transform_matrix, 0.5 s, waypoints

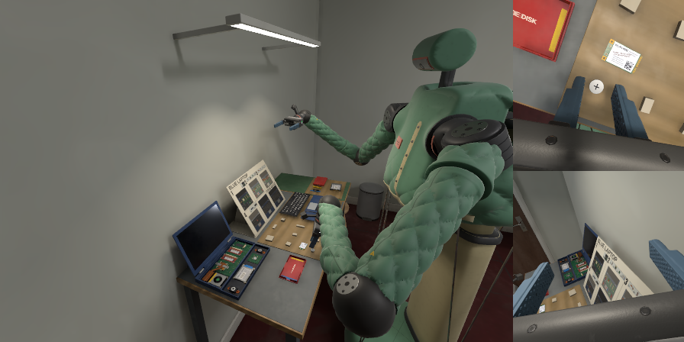R 635 -442 474, 62 77 -14, 78 -63 2, 110. L 492 71 58, 29 -5 -96, -17 -99 0, 32. Base. Camera 584 939 771, 15 -91 -38, -99 -14 -6
right matrix: 0.074 0.778 0.624 0.635 0.124 -0.628 0.768 -0.442 0.990 0.021 -0.143 0.474; gripper: 0.110
left matrix: 0.943 -0.170 0.285 0.492 -0.162 -0.985 -0.049 0.071 0.289 0.000 -0.957 0.058; gripper: 0.032
base: 0.000 0.000 0.000

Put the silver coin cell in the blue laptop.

right matrix: 0.073 0.778 0.624 0.635 0.125 -0.628 0.768 -0.442 0.989 0.022 -0.143 0.474
left matrix: 0.908 -0.320 0.271 0.492 -0.307 -0.947 -0.090 0.070 0.286 -0.002 -0.958 0.048
